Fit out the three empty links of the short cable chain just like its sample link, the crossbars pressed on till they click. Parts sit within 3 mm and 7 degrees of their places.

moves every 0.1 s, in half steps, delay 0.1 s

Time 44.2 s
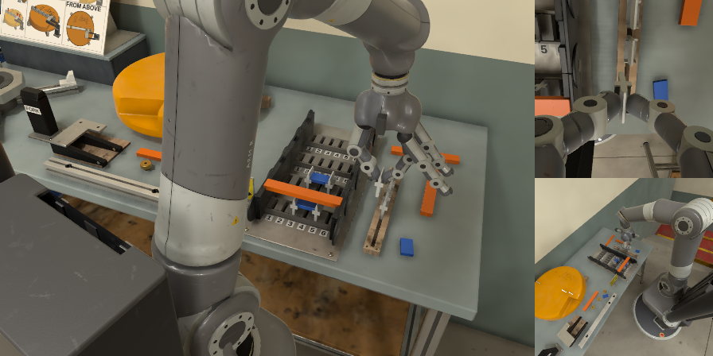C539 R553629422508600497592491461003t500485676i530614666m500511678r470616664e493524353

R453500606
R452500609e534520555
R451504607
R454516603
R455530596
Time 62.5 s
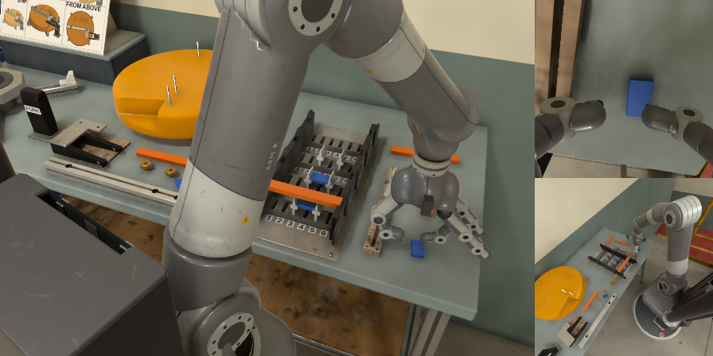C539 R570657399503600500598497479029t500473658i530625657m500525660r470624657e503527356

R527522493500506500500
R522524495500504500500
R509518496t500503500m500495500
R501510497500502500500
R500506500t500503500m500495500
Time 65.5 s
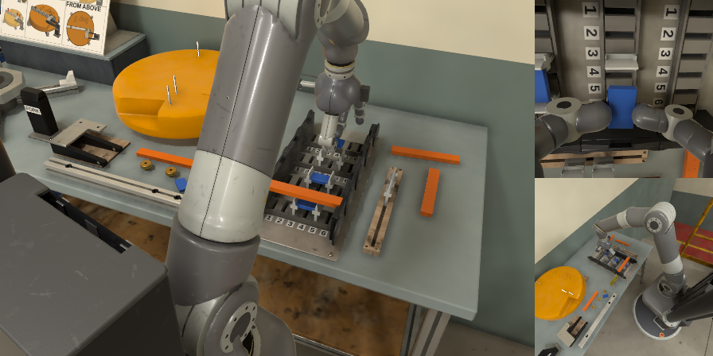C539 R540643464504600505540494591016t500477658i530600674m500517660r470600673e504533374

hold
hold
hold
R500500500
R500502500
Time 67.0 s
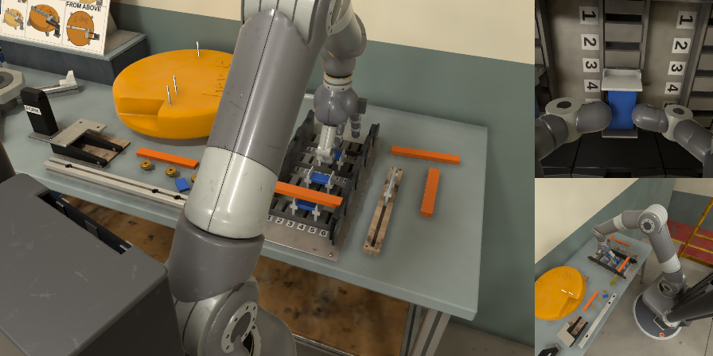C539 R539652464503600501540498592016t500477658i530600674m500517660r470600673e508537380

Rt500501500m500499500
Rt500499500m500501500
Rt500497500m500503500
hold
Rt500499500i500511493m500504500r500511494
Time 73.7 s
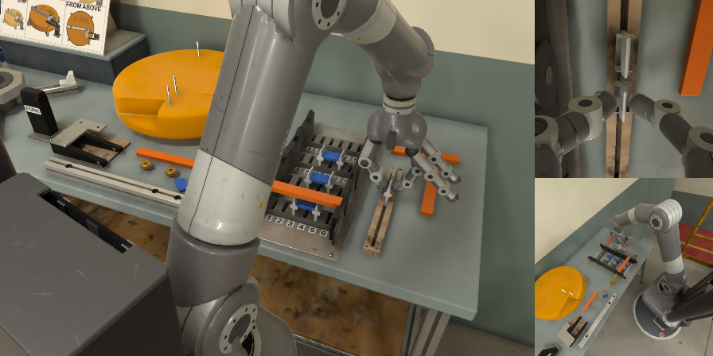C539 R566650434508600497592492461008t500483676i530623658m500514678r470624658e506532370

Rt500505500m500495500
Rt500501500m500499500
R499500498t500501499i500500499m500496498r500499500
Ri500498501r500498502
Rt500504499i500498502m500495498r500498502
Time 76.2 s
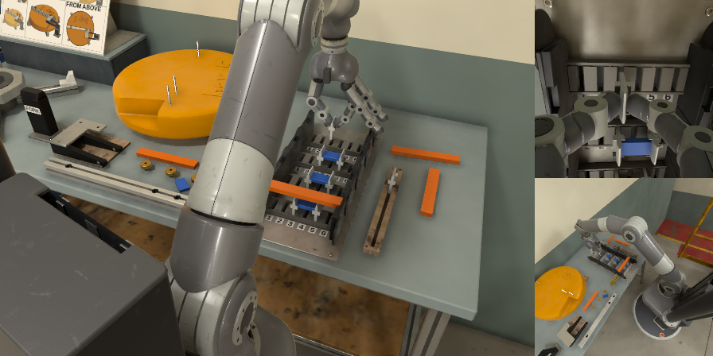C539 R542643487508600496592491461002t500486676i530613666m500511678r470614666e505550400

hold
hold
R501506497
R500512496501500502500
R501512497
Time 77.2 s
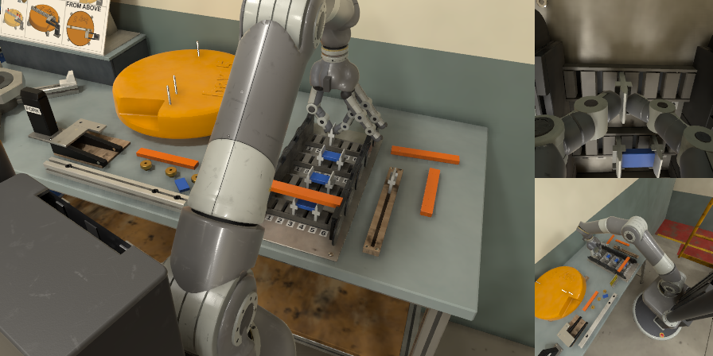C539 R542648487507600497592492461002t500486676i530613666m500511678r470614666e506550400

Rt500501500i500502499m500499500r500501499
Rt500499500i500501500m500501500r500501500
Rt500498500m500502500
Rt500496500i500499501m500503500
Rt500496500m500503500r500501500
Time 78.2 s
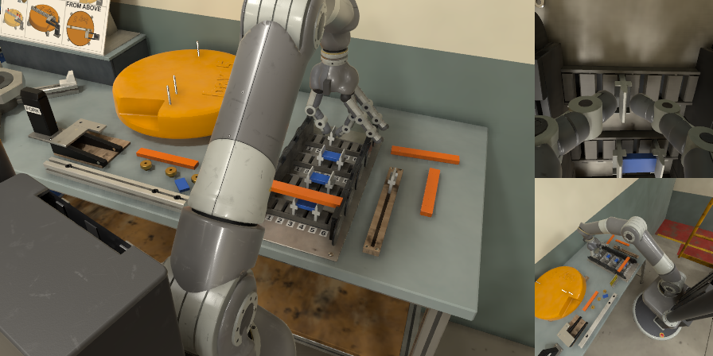C539 R542649487507600497592492461011t500481676i530619662m500516678r470618663e506551400

Rr500505496
Ri500502498
R499498498i500503497r500504496
R499490498i500503497
R500476500i500505496r500502498
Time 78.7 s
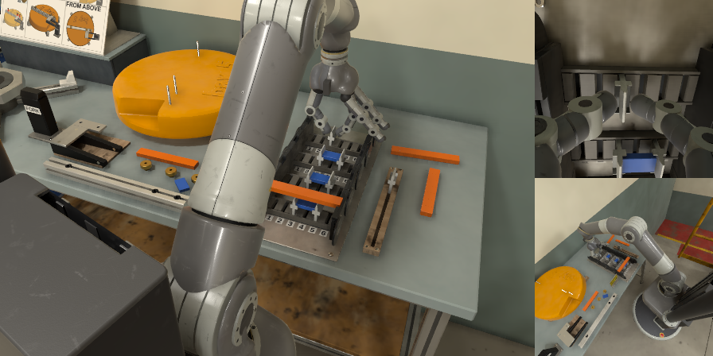C539 R542649487507600497592492461011t500482675i530620661m500516678r470623659e506550400

R502454499i500505496
R504440494502500499500
R512450476507500495500i500503497
R520472453510500492500t500498500m500502500
R531488429514500486500
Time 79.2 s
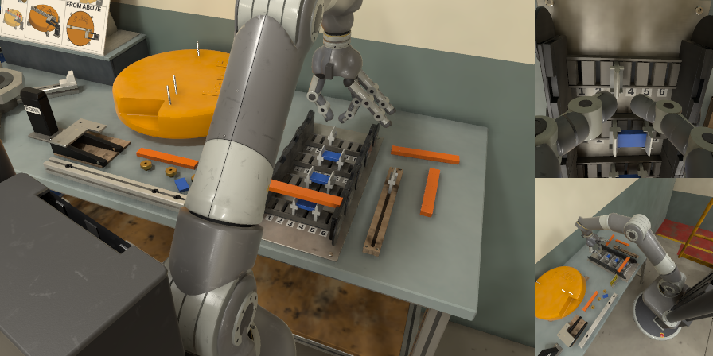C539 R544637483510600500591491460012t500481675i530624658m500516678r470625657e503543391

R540496412518498482500
R544498402522498480500
R546500397524500479500
R547502394524500479500
R546502397524498479500
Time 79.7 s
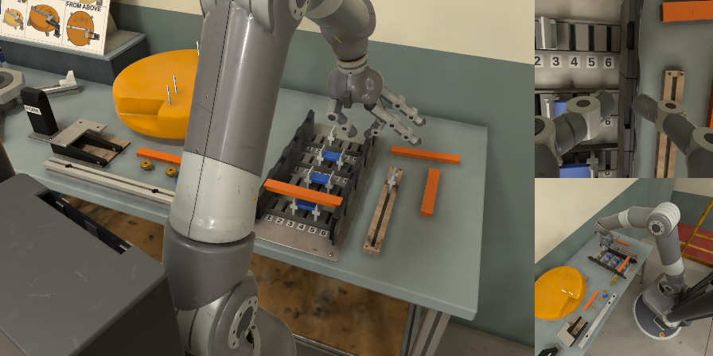C539 R556636458527594520590483459015t500480676i530625657m500518678r470625657e494527363

R541502410520498481500
R533504428515500485500
R520512455509500490500
R509518479504500494500
R504514494
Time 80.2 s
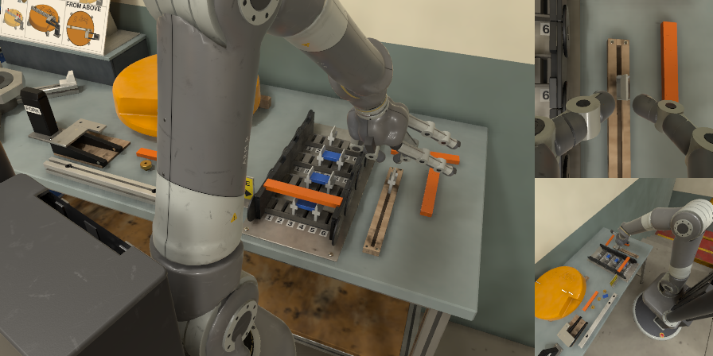C539 R565638439539585534587477457015t500480676i530625657m500518678r470625657e488524350

hold
hold
hold
R503500503493500505500
R509502507486502512500
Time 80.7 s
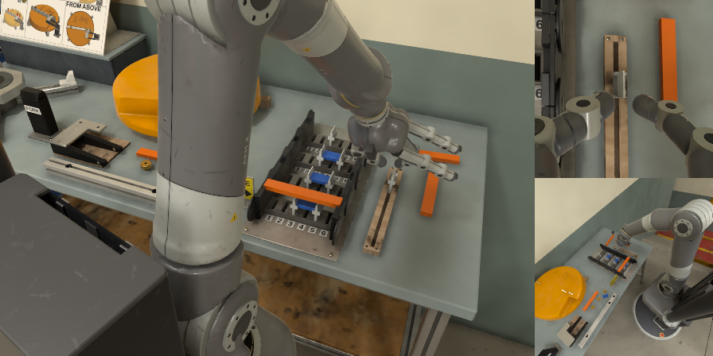C539 R565639439539586533587477457015t500480676i530625657m500518678r470625657e489524352

R517508515475502523500
R521512519465502530500
R520520522462500533500
R517536519465500532500
R515546515471502525500t500504500m500496500
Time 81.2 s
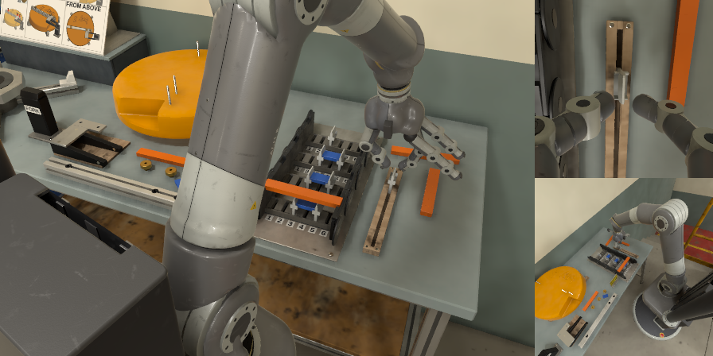C539 R570644443514599504591489461015t500480676i530625657m500518678r470625657e505532371

R508536510482502514500
R503520503493500505500t500504500m500496500
R499506498t500504500m500495500
Rt500504500
Rt500504500m500495500
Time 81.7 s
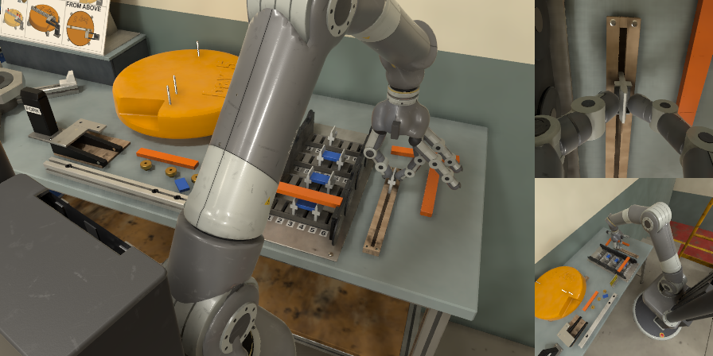C539 R571650444508600496592491461005t500485676i530625657m500513678r470625657e510537378

Rt500501500m500498499
Ri500496503m500497498r500496503
Ri500494505r500494505
R500496500t500502499i500494505m500496499r500493505
R500488500t500503499i500495504r500495504
R500470500i500496503r500496503
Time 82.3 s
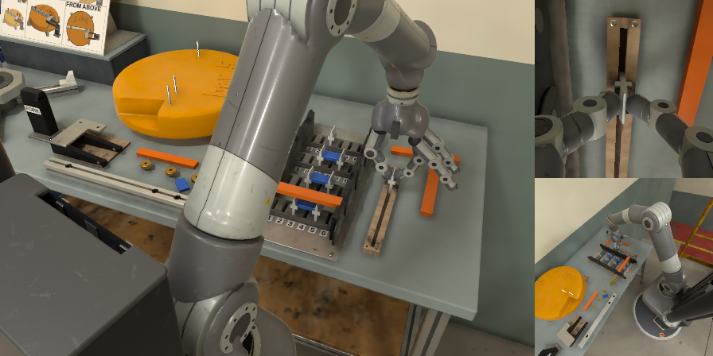C539 R571649444508600496592491461003t500485676i530619662m500512678r470618662e510536377

R498440505
R492418516
R481420543
R469440571e500510522
R459468595
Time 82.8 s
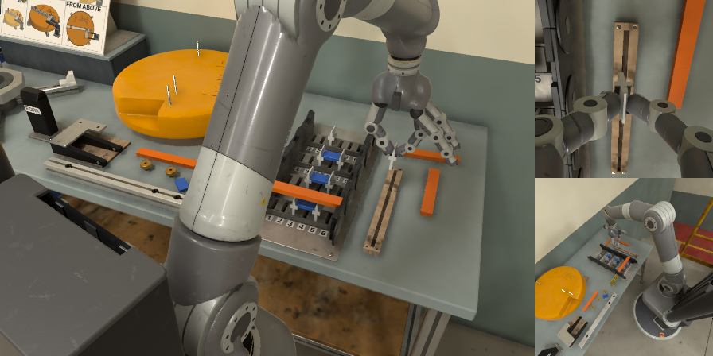C539 R568632451508600497592491461003t500486676i530616664m500512678r470616664e507535377

R455494605i500499501r500499501
R452514609
R454532599
R466556575
R477568550
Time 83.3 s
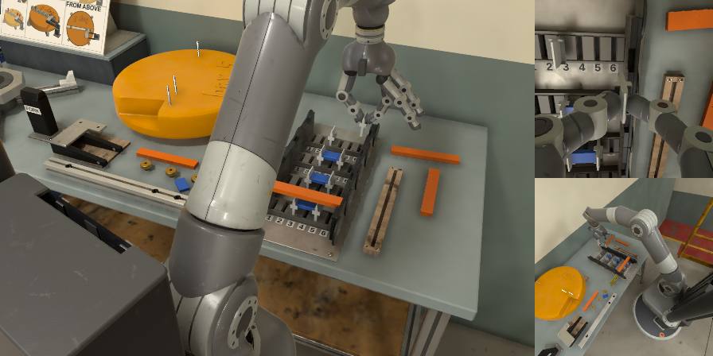C539 R555634478508600496592491461003t500486676i530615665m500512678r470615665e508547395

R490556523
R496532506
R499512498
hold
hold
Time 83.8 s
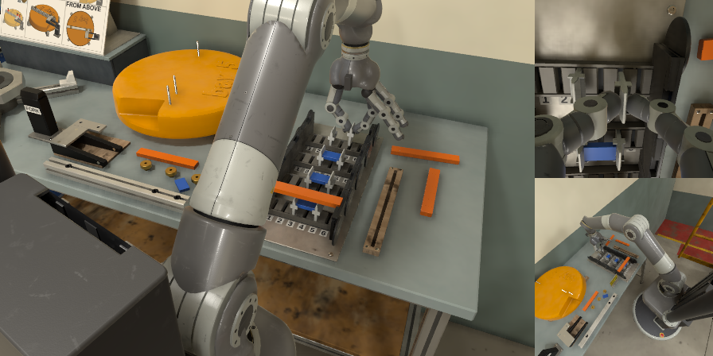C539 R553644483508600496592491461003t500486676i530615665m500512678r470615665e509550398

hold
R501506497
R501510497
R501510497
R500508500
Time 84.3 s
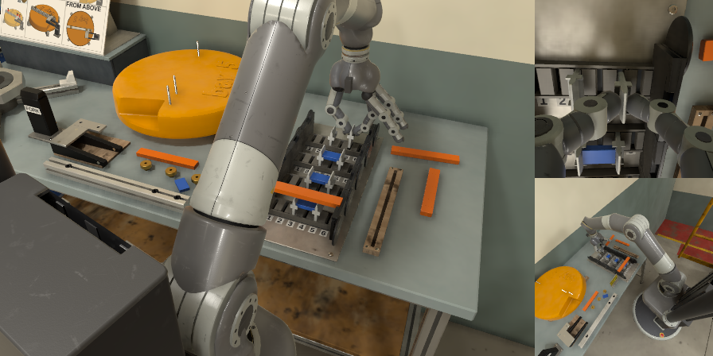C539 R553646482508600496592491461003t500486676i530615665m500512678r470615665e509550398

R500510500
R500512500
R500512500
R500510500t500502499m500497499
R500506500499500498500t500501500m500499500
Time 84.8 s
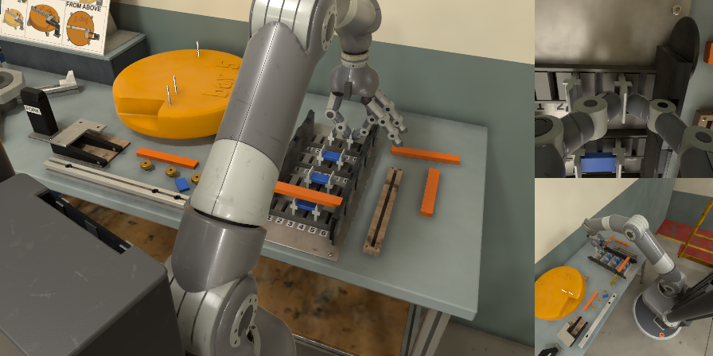C539 R553649482508600496592491461003t500486676i530615665m500512678r470615665e509551399

Rt500499500m500501500
Rt500498500m500502500
Rt500496500m500503500
Rm500503500
Rt500498500i500504497r500504497
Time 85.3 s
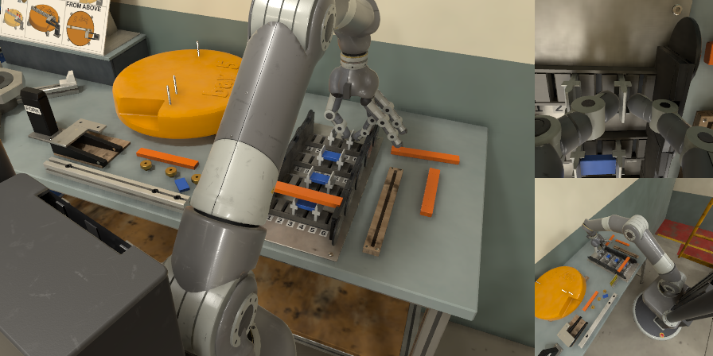C539 R553649482509600496592490461009t500482676i530615665m500515679r470615665e509551399

Ri500506496r500506496
hold
Rm500501500
hold
Rr500501499
hold
R500498500r500502498
R500490500
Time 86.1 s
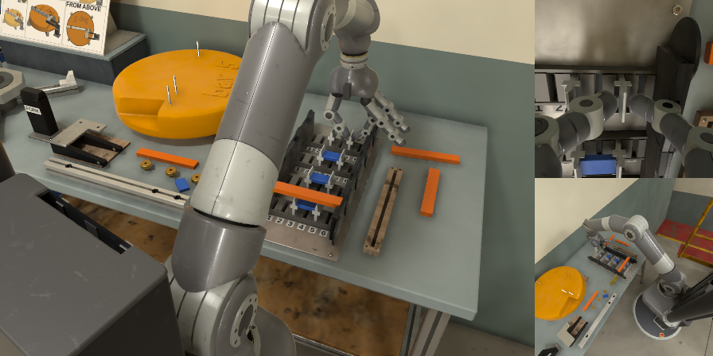C539 R553649482509600496592490461011t500482676i530621661m500516678r470620661e509551399

R500480500i500501499r500504496
R500462500i500502498r500505496
R500450500i500503497
R500458500
R500474500i500502498r500504496
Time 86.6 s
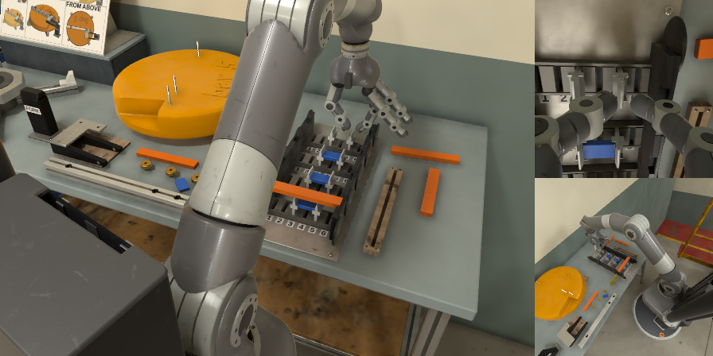C539 R553640482509600496592491461011t500482676i530623659m500516678r470622660e508548397

hold
R502498499i500501499
Rr500504496
hold
Rt500499500
Rt500489504m500511503
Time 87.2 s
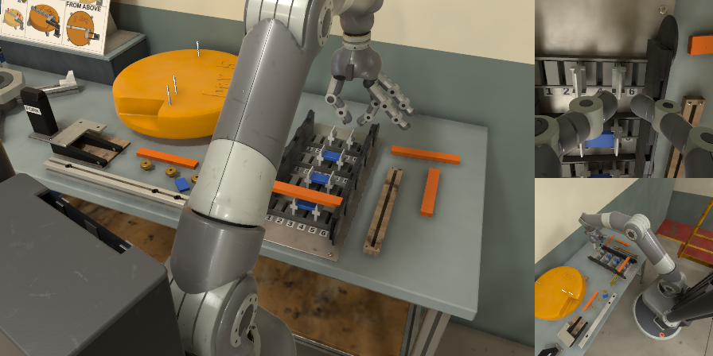C539 R553638482509600496592491461011t500482676i530624657m500516678r470621660e508548397

Rt500468508m500535507
Rt500446505m500556503
Rt500441498m500556497
Rt500457494m500541493
Rt500475493
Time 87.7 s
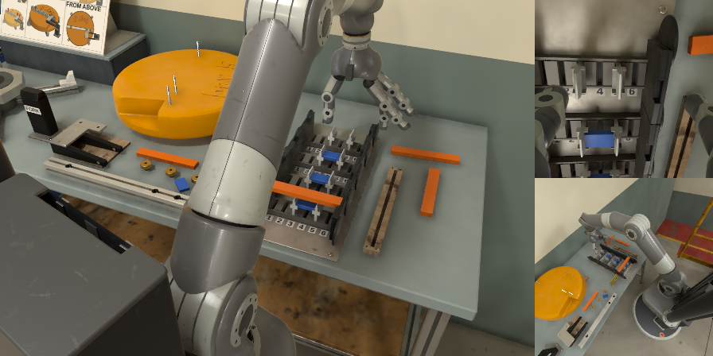C539 R553638482509600496592491461127t500426682i530624657m500576682r470621660e508548397

Rt500485494
hold
R499496498t500500498m500497499r500503497
R497486497t500511499m500489499
R487478495503500501500t500512500m500489500
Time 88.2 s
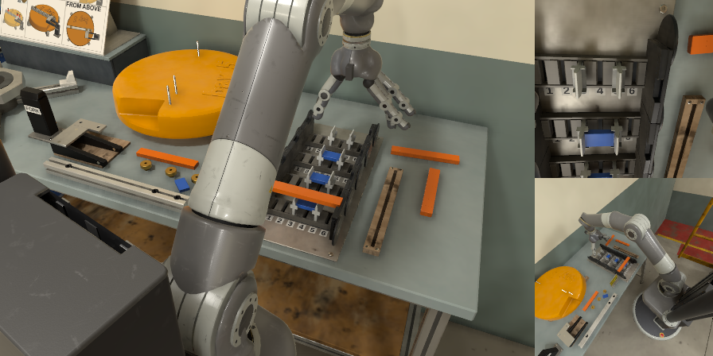C539 R553637482509600496592491461148t500413676i530624657m500584679r470621661e507548397

R462482486505498502500t500511500m500489500
R434488471508496503500t500508500m500489500
R406494461513496505500t500507500m500489500
R390496454515496505500t500506500m500489500
R385498452515494505500t500506500m500489500
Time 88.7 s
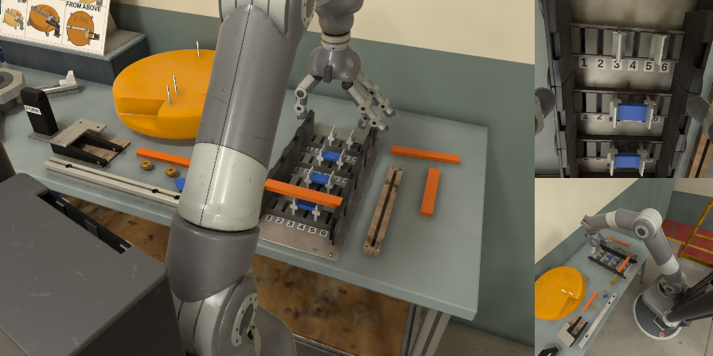C539 R533634474505600506593497463116t500427677i530624657m500567678r470620661e498535381

R383498451516494507500t500507500m500489500
R384500450516494507500t500508499m500489500
R384500450516494507500t500508499m500489500
R385500452515496505500t500509499m500488497
R385498452515494505500t500509500m500488492
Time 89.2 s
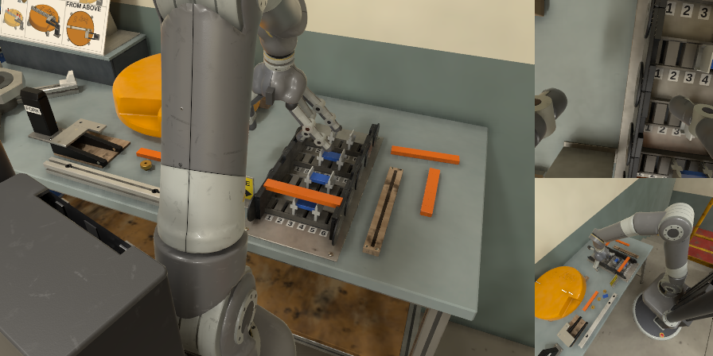C539 R501634461501598522595507468088t500437676i530624657m500549678r470620661e485525358

R384498450514494507500t500509500m500488486
R384500450514494507500t500509500m500488485
R385500452515494505500t500509499m500490490
R388500453515494505500t500512492m500490496
R393500455515494505500t500512488m500490499
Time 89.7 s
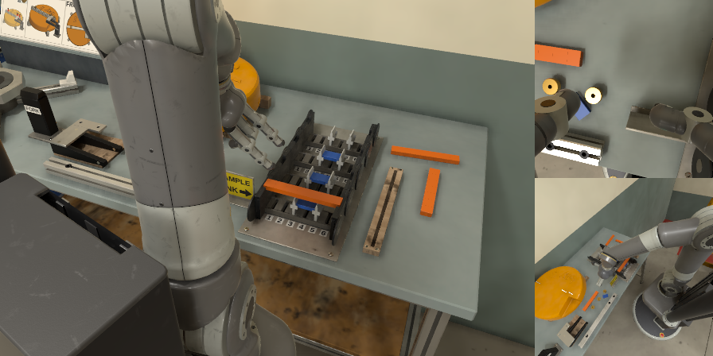C539 R472634449496594534596514475059t500449675i530624657m500531660r470620661e477522340

R406500461512496504500t500513484m500488500
R435500473508498503500t500511489m500495500
R466500486505498502500t500509494m500495500
R488500496t500506498m500496500
R497500499t500505500
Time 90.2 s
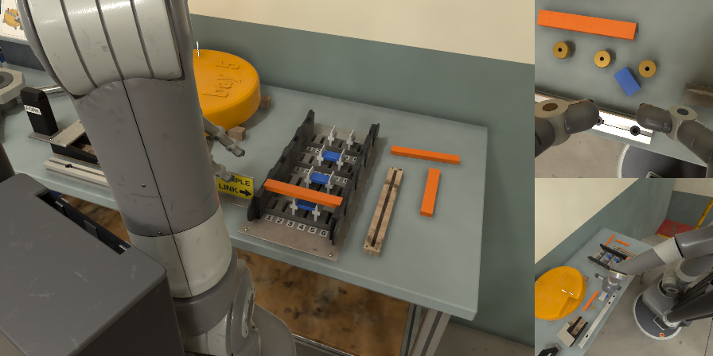C539 R453634442493590543596518478026t500469657i530624657m500519660r470620661e473523327

Rt500505501
Rt500507501
R500500500t500506500
Rt500506500
Rt500505500
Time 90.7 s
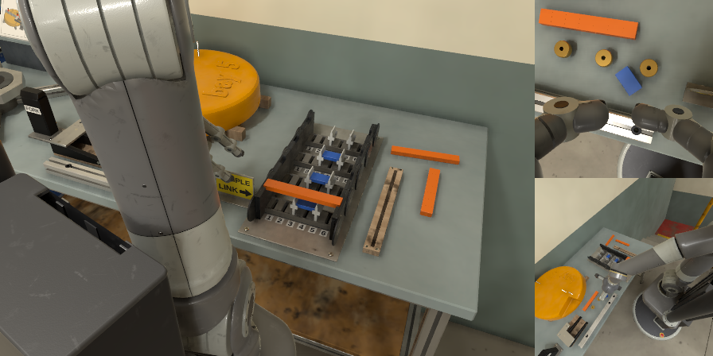C539 R453634442492590543596518479017t500476658i530624657m500517660r470620661e473523327

R501500502498500501500t500505500m500496500
R500506504491500499500t500505499
R498514512483500496500t500505499
R495526519470500491500t500500499
R495534524461500488500t500502498i500498502m500495497r500503497
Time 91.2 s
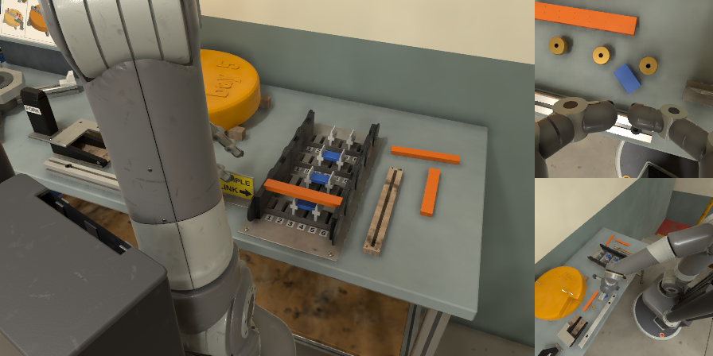C539 R453636443494594534596514477007t500483658i530624657m500513660r470620661e474522333

R496540528459500489500t500502500i500501500m500499500r500504496
R495552524463500489500t500502499i500499501m500497498r500504497
R495566519468500490500t500501501i500500499m500502501r500505495
R496572512480500493500t500501501i500501499
R500568504i500505496
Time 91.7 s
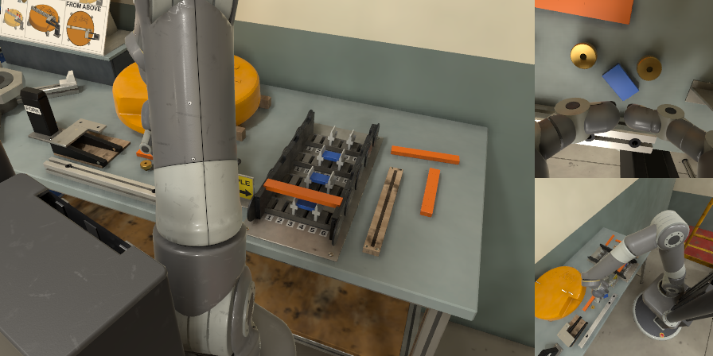C539 R452653449505600498597495475004t500484658i530621660m500511659r470623658e480529373

R499546498t500501500
R499524498i500502498
R500514500
R502510499
R500506500
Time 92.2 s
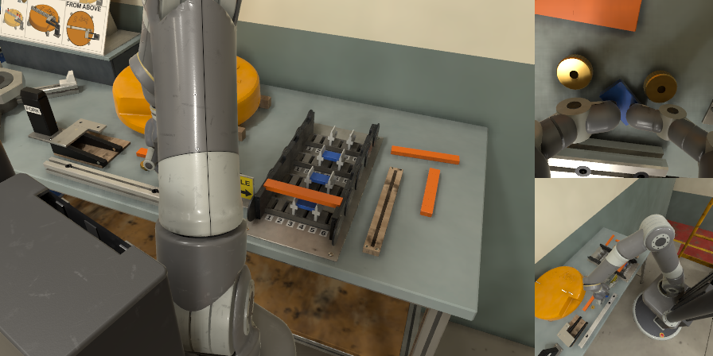C539 R452661449505600499597495475004t500485658i530625657m500512660r470624657e480531378

R496502500
R489500500500502500500
R482500499
R476500499500502500500
R471500499
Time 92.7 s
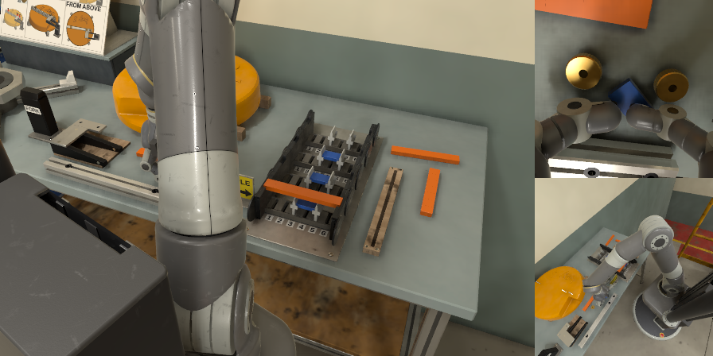C539 R449661448505600499597495474003t500485658i530625657m500512660r470624657e479531379

R473500498500502500500
R477500497
R484498498500502500500
R491498499
R497496499
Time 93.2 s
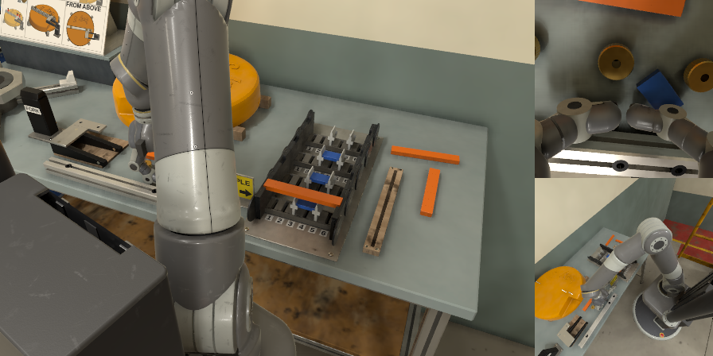C539 R443661448505600499596495472003t500485658i530625657m500512660r470624657e477532380

R500492500t500497500m500503500
R502484499501496502500t500489500m500512500
R503480501502490504500t500481500m500519500
R505482502502486504500t500483500m500517500
R507486501499486503500
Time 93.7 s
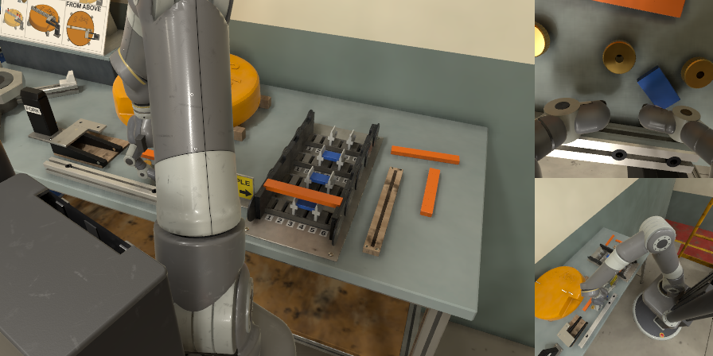C539 R443657448503600500598497479035t500470658i530625657m500529660r470624657e478531377

R504490500499490503500
hold
hold
hold
R508504499499504498500
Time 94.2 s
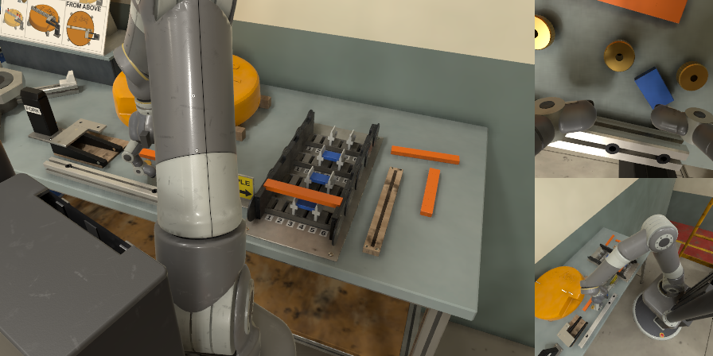C539 R444656448502600499599498483044t500465657i530625657m500533660r470624657e478530376

R521508498500506496500
R532520498500508496500
R537528496498510496500
R526524496498508496500
R510516498
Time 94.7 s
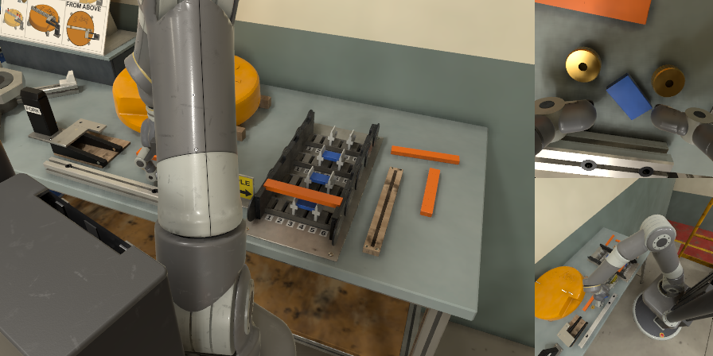C539 R451661448505600498597494476045t500465658i530625657m500533660r470624657e479531378

R496506502
R491502504
R486500502501500502500
R482500499502500504500
R481498497
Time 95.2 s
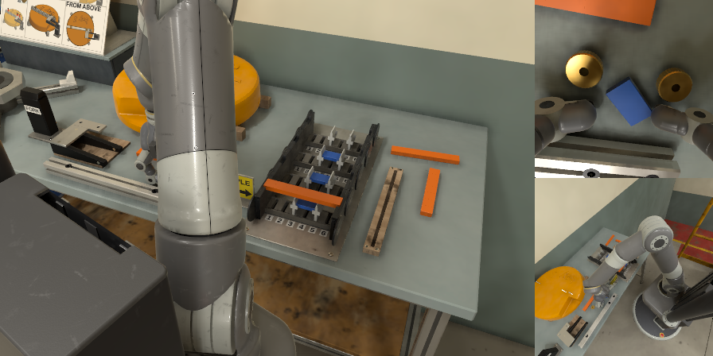C539 R448662448504600499597495476045t500465658i530625657m500533660r470624657e479531379

R482498492502500504500
R484498492
R486498493
R490500497499500503500
R497500499
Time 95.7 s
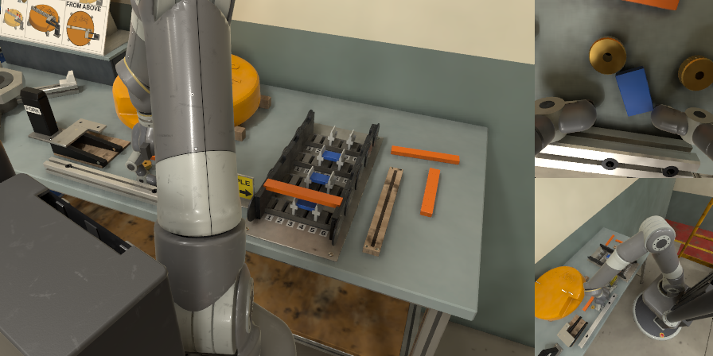C539 R444662446502600499597498476045t500465658i530625657m500533660r470624657e478531378

hold
hold
R509500505
R517500510
R518500512
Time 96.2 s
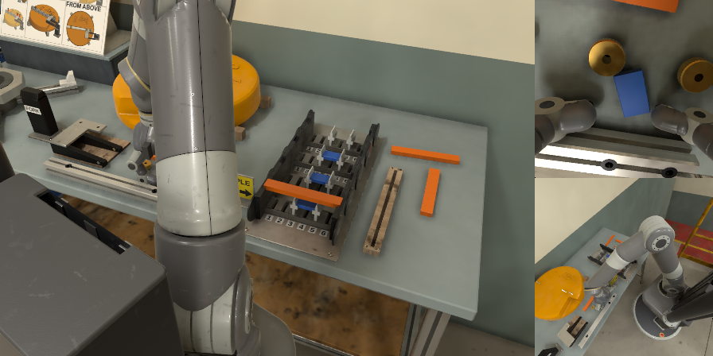C539 R446662447502600499597498476045t500465658i530625657m500533660r470624657e479531378

R513502512502500499500
hold
hold
Rt500506500m500496500
Rt500507500m500495500
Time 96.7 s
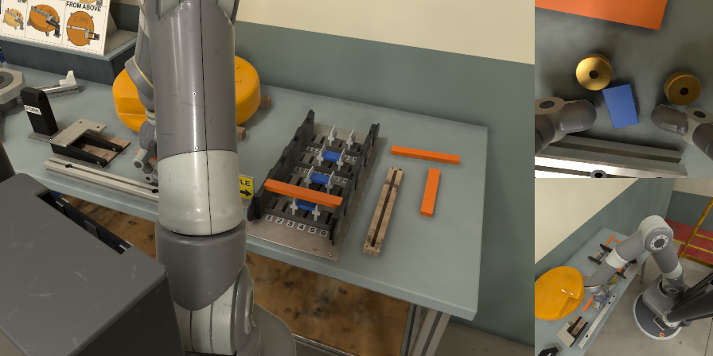C539 R448662449502600500597498476043t500466658i530625657m500532660r470624657e479531379

hold
Rt500504500m500495500
Rm500495500
Rt500502500
Rt500503500m500496500
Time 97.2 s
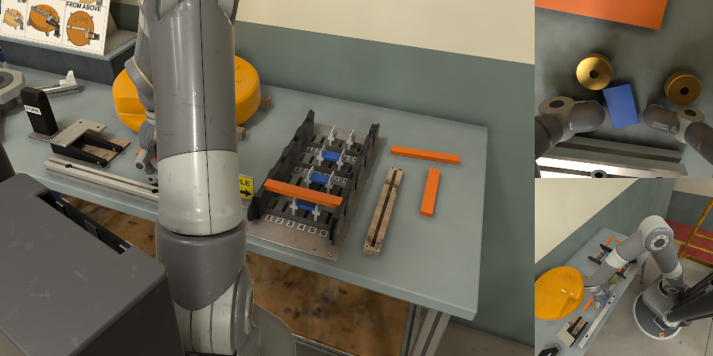C539 R448662449502600500597498476029t500472658i530625657m500525660r470624657e479531379

Rt500503500m500496500
Rt500503500m500496500
Rt500504500m500496501
Rt500504500m500496501
Rt500504500m500495500
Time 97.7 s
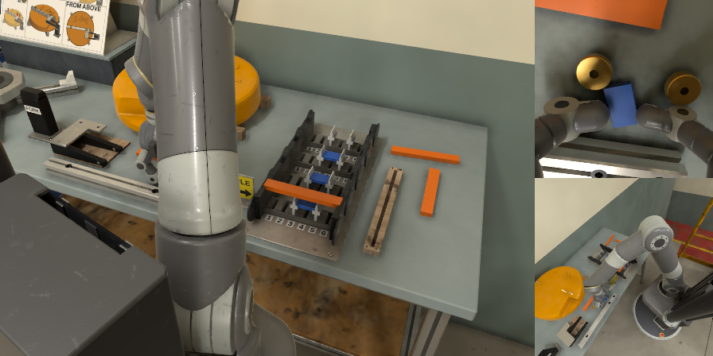C539 R448662449502600500597498476019t500477658i530625657m500519660r470624657e479531379

Rt500504500m500494500
Rt500500498i500499501m500497498r500499501
Rt500502498i500494505m500495497r500496504
Ri500493506r500493506
Rt500504498i500492506m500495498r500492506
